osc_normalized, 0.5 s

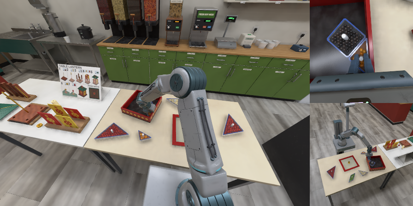R 555 294 910, 38 -10 -92, -23 -97 1, 12. Base. Camera 4 164 1566, 70 12 -71, 17 -99 0

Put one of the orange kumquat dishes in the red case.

[0.001, 0.001, -0.021, 0.000, 0.000, 0.000, 0.60, 0.000, 0.000, 0.000]
